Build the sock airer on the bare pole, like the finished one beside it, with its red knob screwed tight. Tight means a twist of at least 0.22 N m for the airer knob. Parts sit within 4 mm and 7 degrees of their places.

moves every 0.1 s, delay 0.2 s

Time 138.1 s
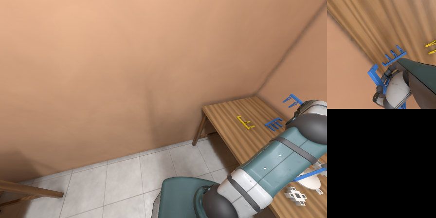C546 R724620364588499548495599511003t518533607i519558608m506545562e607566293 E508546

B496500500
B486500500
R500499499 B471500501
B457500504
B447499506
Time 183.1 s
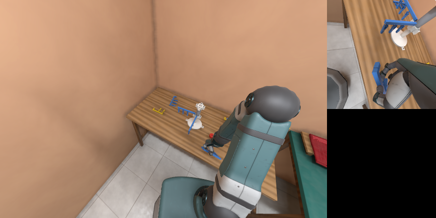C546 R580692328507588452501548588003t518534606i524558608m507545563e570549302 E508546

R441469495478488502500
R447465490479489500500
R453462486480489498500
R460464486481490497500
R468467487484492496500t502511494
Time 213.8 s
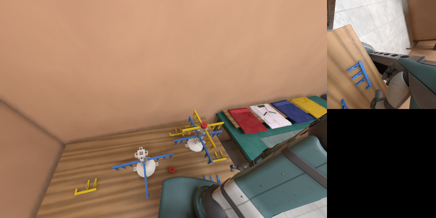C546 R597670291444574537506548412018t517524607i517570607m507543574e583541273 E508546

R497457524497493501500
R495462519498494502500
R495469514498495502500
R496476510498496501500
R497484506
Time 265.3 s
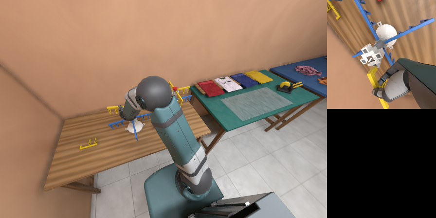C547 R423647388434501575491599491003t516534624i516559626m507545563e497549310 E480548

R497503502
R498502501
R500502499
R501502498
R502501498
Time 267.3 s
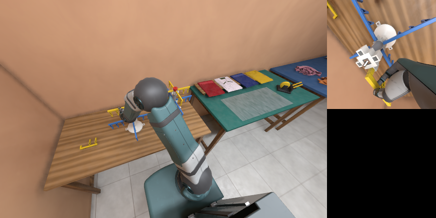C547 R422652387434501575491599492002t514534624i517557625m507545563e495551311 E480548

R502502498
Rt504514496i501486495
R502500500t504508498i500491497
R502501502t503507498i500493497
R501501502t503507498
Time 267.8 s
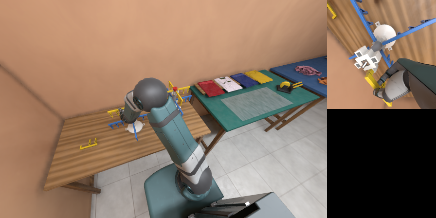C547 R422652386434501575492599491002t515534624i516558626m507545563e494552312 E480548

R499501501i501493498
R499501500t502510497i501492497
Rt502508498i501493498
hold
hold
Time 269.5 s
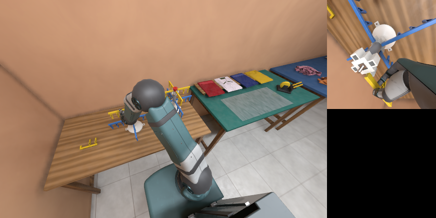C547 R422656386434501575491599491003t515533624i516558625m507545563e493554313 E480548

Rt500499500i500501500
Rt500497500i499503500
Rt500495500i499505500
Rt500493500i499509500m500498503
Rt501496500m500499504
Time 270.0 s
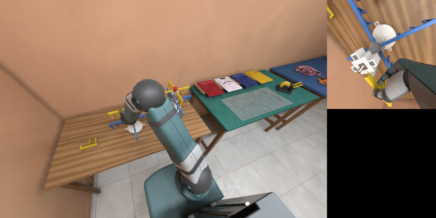C547 R422656386434501575491599491006t515531625i516559625m507545563e493554313 E480548

Ri500504500m500500506
Rm500500504
Rm500498505
Ri500499500m499498504
hold
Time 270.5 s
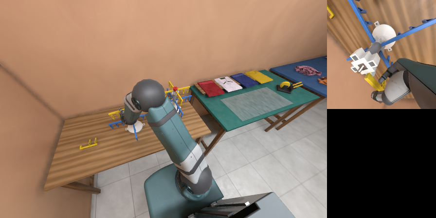C547 R422656386434501575491599491015t515526624i515568626m507544569e493554313 E480548

Rm500500502
Rm500501502
R501500499
R505500495
R510500489m500501501
R514500482498501502500
R515501479495504505500
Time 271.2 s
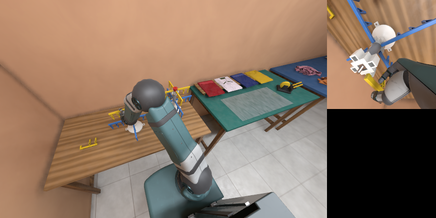C547 R422656385434501575491599491014t515526624i515567626m506543574e493553313 E480548

R506504485489509511500
R496507492484515516500
R489510496481517519500
R487510495480517519500
R487510493479517519500
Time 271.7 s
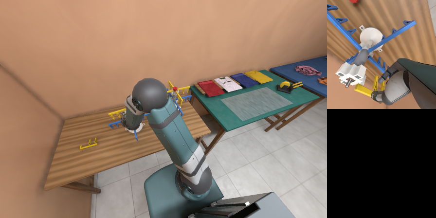C547 R427658378444503583475594479015t515526624i515567626m506544574e494551310 E480548

R486510493479518519500
R485511491478517519500
R484511490478517519500
R484511489478517519500
R483511488478516519500
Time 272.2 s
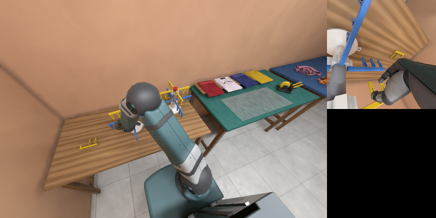C547 R421664375468522592435566462015t515526624i515567626m506544574e489555310 E480548

R482510487478516518500
R482510486477516518500
R482509485477516518500
R481509485477516518500
R482508485479514516500
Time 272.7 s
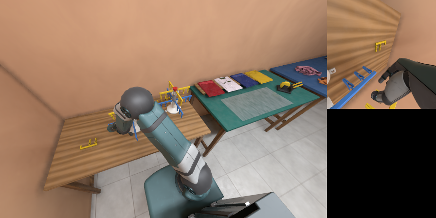C547 R413671369484552584408523468015t515526624i515567626m506544574e483558310 E480548

R484506487482512514500
R491503492489507508500
R497501496
hold
hold
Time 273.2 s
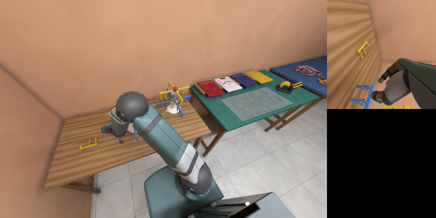C547 R405676362485574566401491488015t515526624i515567626m506544574e480562309 E480548

R488506499493505505500t500498500i500502500
R475512499485510511500
R466516498480512514500
R462517495478514515500
R462517494477514516500
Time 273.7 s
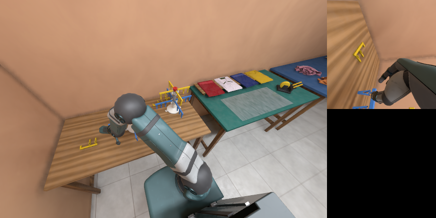C547 R399678361484580558402482497017t515525625i515569626m506544575e477565310 E480548

R462517493476514516500
R462517492475514516500
R464517491475514516500
R465516490475514516500
R466516490475514516500
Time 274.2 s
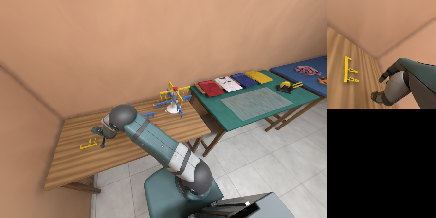C547 R379688357471592526414463534017t515524625i515569626m506544575e467580311 E480548

R468515490475514515500
R469515490475514515500
R471514489475513515500
R473515489474513514500
R475514490474513514500
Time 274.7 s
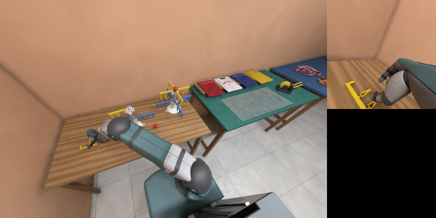C547 R360696351448585494438468572017t515524625i515569626m506544575e460596310 E480548

R477513490475513514500
R483511492478511511500
R488508494483508508500
R494504497491504505500
hold
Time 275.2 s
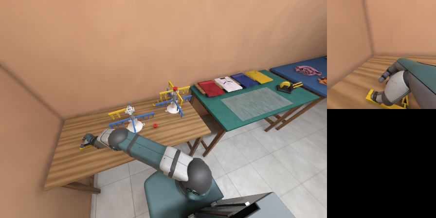C547 R346703344426562474462494592017t515524625i515569626m506544575e456613308 E480548

hold
hold
hold
hold
R500510500
R500520500500500500500
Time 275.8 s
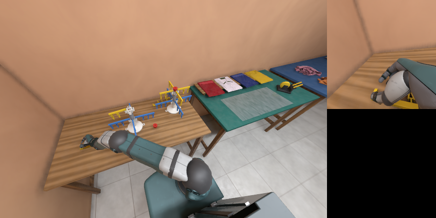C547 R344704343423557472466500594017t515524625i515569626m506544575e455616307 E480548

R500525500
R500522501
R501517501
R501512501
R500508500
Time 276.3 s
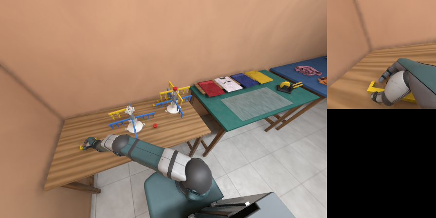C547 R344714343423557472466500594017t515524625i515569626m506544575e456625307 E480548

R500506500
R500503500
hold
hold
Rt499506500i500494500
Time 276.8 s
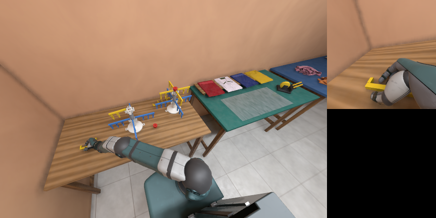C547 R344717343423557472466500594017t516524625i515569626m506544575e456630307 E480548

hold
Rt499506500i500494500
Rt499505500i500494500
Rt499505500i500494500
Rt499506500i500493500
Rt499506499i501493499
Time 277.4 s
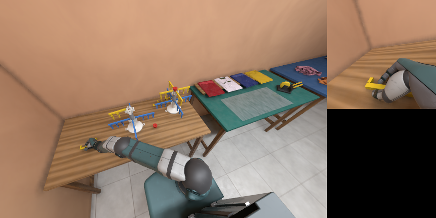C547 R344717343423557472466500594007t516531625i515562626m506544575e456630307 E480548

Rt499502499i500496499
Rt500508497i502491497m500500499
Rt501515495i503485494m500500497
Rt500514495i502487495
Rt500514496m500500497
Rm500500497
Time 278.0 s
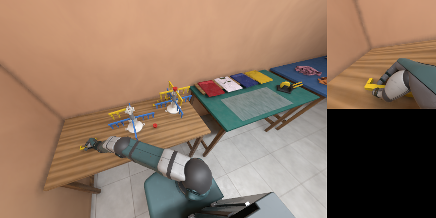C547 R344717343423557472466500594002t516533625i516557626m506544573e456630307 E480548

Rm500500497
hold
Rm500500497
hold
R500496501
R500488501t500509497i501492497m500500497
R502478501500500498500
R506472500501499493500m500500497
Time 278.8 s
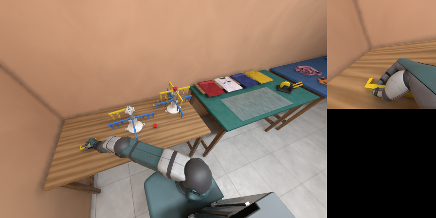C547 R344717343423557472466500594002t516534625i516557626m506544567e456630307 E480548

R514474500501496484500i502490497m500501498
R525481499501494474500
R537484496500491468500t501511497i502489496
R547482492499489467500t501513496i502487495m500500499
R552479489497488468500t501515496i502486495
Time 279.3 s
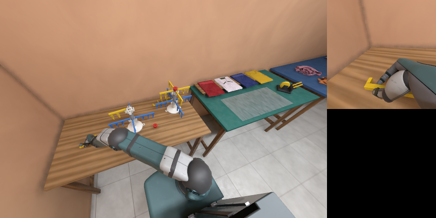C547 R351706344439573469462507592003t516534624i516558626m506545563e456609308 E480548

R554476487496488470500t501516495i502484494
R553474486495488473500t502518494i503483493
R553471485494488475500
R552470484493489477500
R551469483492489479500
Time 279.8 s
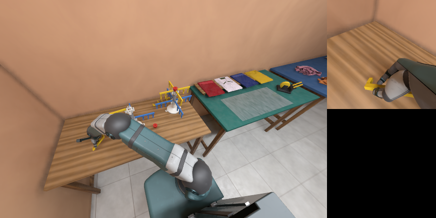C547 R380695338492590458455534582002t516534624i516558626m506545563e463584308 E480548

R551468483492489480500
R550466484491489481500
R549465483491490482500
R548464483490491483500
R547464483490490484500
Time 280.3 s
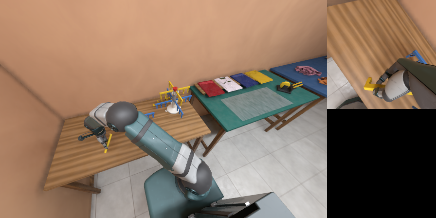C547 R409678329532580449457560567002t516534624i518557626m506545563e472568305 E480548

R547464483489490484500
R547463482488490483500t503517494
R546463482486490483500
R545463484484490482500
R543463485482490482500
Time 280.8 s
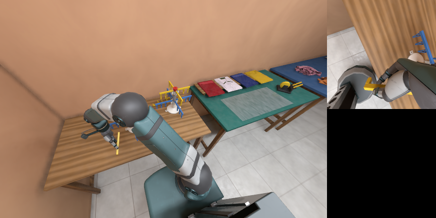C547 R435658319561556445468582547002t516534624i518557626m506545563e481556302 E480548

R538464486482490483500
R532467488483492485500
R525471491485494487500t504517494
R518477494488495490500
R511485496492497494500
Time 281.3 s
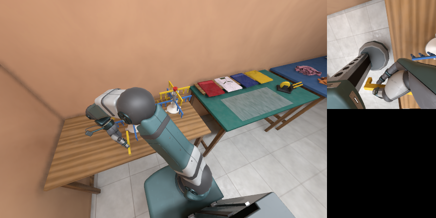C547 R458638311582519446489598517002t516534624i518557626m506545563e486552301 E480548

R505493498t503515495i501485494
Rt502510497i499490497
R500500500499500499500t502508498i500492498
Rt501508498
Ri501491497
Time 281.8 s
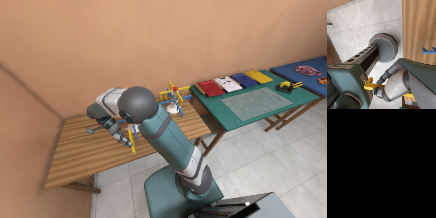C547 R464630310586505449498600505002t518534624i516558626m506545563e487551301 E480548

R500500500 B502500499
B510500498
B521500495
B532500492
B542500489
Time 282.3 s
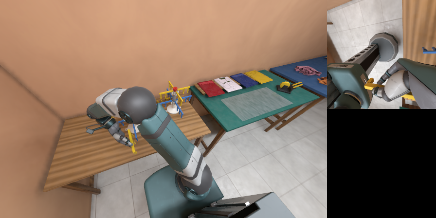C547 R463630310586504449498600504003t518534625i516558626m506545562e486551302 E480548

B550499487
B557499484
Rt499508497 B563499484
B566499485
B567499484
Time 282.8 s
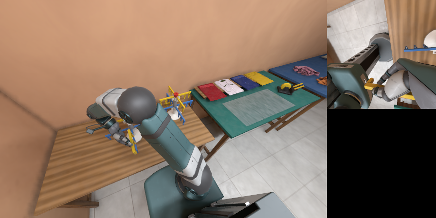C547 R463630310586503449498600504003t518534625i516558626m506545562e487552301 E480548

B567499483
B565499484
B562499485
B556499486
B548499488
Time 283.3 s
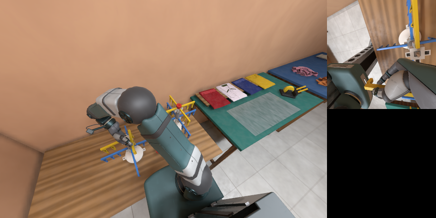C547 R464630310586503449498600504003t517534624i516558626m506545562e487552301 E480548

B538499491
B528500494
B518500497
hold
hold
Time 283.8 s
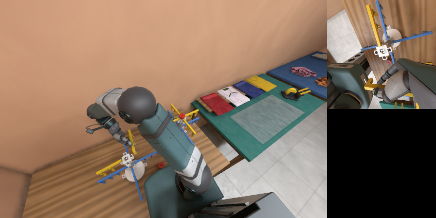C547 R464630309586503449498600504003t517534624i516558626m506545562e487552301 E480548

hold
hold
hold
hold
hold
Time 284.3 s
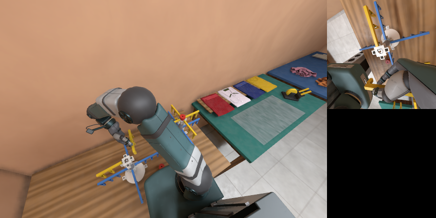C547 R463630310586503449498600504003t517534624i516558626m506545562e487551301 E480548

R488506504500499500500
R474512508500498500500
R464518510499497500500
R463522509499496501500i502490497
R469523507500497501500t500510498i502488496
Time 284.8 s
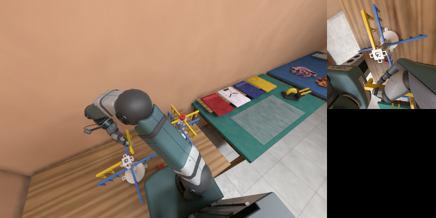C547 R458633311587503450498600504003t517534624i516558626m506545562e482556303 E480548

R476522504500498501500t500512497i502486495
R487520502t500514496i502485494
R496516501t501516495i503483494
R500509501500500500500t501514496i502485495
Rt501509498i502491497
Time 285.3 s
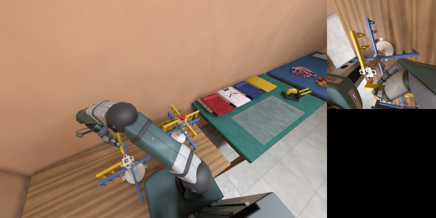C547 R444644314589504455497600503003t516534624i516557626m506545562e470571306 E480548

Rt501508498
hold
Ri501491497
R500502498502501501500
R500504497504502501500
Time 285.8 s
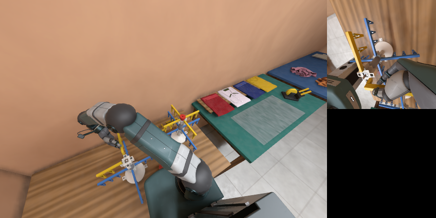C547 R443646315589504455497600503003t516533625i517558626m506545563e469572306 E480548

R501504496504502501500
R501504496504502501500
R503504497
R504503499
R504503500
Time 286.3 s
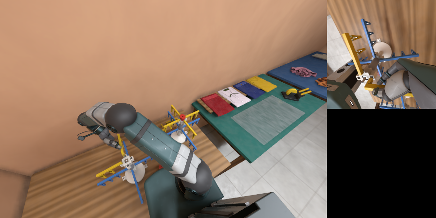C547 R444649313588507453496600509003t516533625i516558626m506545562e470570305 E480548

R503502500
R501502499
R499503499
R498505499
R499505500
